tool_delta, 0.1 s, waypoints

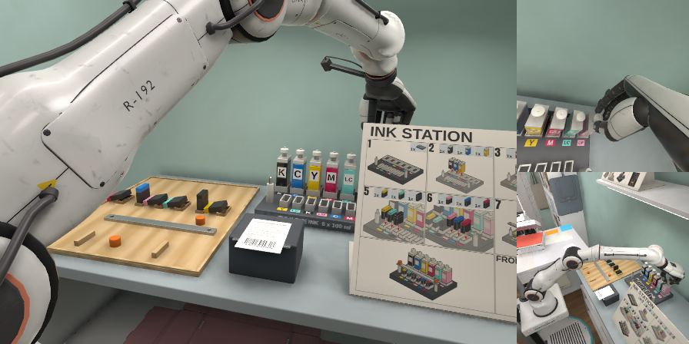R 296 181 847, -2 100 4, 63 -2 78, 12, tips 21 47 177, 34 84 178, 8 78 177, -14 61 80, -32 60 73. Base. Camera 347, 1 28 96, 100 -2 0

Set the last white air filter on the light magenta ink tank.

R501500503500500500488t501506499i498494498m501499500r499500500l502499501 B500500500
